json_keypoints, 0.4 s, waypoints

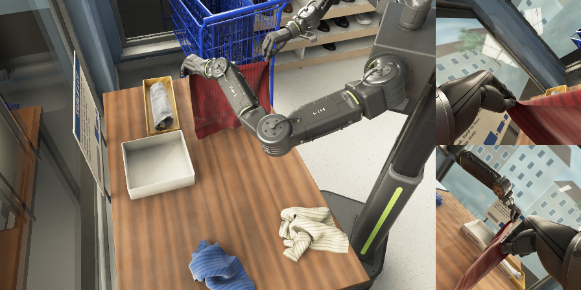R 471 -28 1144, 31 38 -87, 55 67 49, 0, tips 11 32 106, 15 44 106, 3 41 107, -11 38 102, -23 39 92. L 698 163 1144, 55 -15 -82, -79 22 -57, 0, tips 13 -34 104, 17 -41 105, 2 -40 107, -11 -38 103, -24 -40 92. Base. Camera 128 1064 1906, 31 -60 -74, -90 -43 -3
{"right": {"points": [433.0, -73.8, 1248.4, 465.1, -34.8, 1139.1, 476.0, -21.3, 1148.9], "thumb": [10.5, 32.5, 105.9], "index": [14.7, 43.6, 105.6], "middle": [2.8, 40.8, 106.8], "ring": [-10.6, 37.8, 101.8], "little": [-22.7, 39.3, 91.8]}, "left": {"points": [632.4, 181.0, 1242.8, 690.2, 164.7, 1138.4, 706.1, 160.4, 1149.8], "thumb": [12.8, -34.3, 104.3], "index": [17.4, -40.5, 104.9], "middle": [1.6, -39.8, 106.6], "ring": [-10.5, -38.1, 102.5], "little": [-23.5, -39.9, 91.9]}, "base": [0.0, 0.0, 0.000]}

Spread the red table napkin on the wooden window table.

{"right": {"points": [424.5, -57.2, 1225.7, 450.1, -20.0, 1114.1, 460.2, -5.2, 1123.1], "thumb": [14.8, 58.2, 95.9], "index": [16.5, 28.9, 100.1], "middle": [4.0, 32.8, 102.6], "ring": [-10.5, 37.7, 101.7]}, "left": {"points": [619.5, 198.5, 1217.9, 677.3, 182.3, 1113.5, 693.2, 178.0, 1124.9], "thumb": [15.0, -52.3, 96.4], "index": [16.5, -31.1, 100.5], "middle": [3.6, -32.4, 102.4], "ring": [-10.5, -38.4, 102.1], "little": [-23.3, -40.3, 91.9]}, "base": [-0.1, 0.0, -0.001]}
